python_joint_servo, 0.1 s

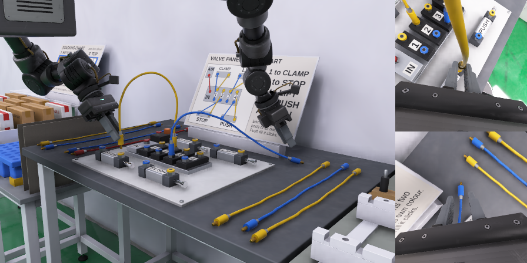R joints 80 29 -124 67 -44 -24 -14, 669 -394 67, 42 -30 -86, -57 -82 0, 30. L joints 32 16 -79 120 -50 -61 74, 294 -72 90, 22 -57 -79, -93 -36 0, 14. Torso joints 882. Camera -284 -935 345, 70 67 -23, 69 -72 1
right.servo_j([1.399, 0.507, -2.159, 1.170, -0.770, -0.427, -0.240])
right.gripper.move(0.030)
left.servo_j([0.561, 0.281, -1.377, 2.096, -0.866, -1.059, 1.295])
left.gripper.move(0.014)
torso.move(0.882)

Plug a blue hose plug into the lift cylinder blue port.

right.servo_j([1.376, 0.488, -2.163, 1.129, -0.754, -0.434, -0.243])
left.servo_j([0.546, 0.290, -1.381, 2.083, -0.814, -1.053, 1.236])
left.gripper.move(0.000)
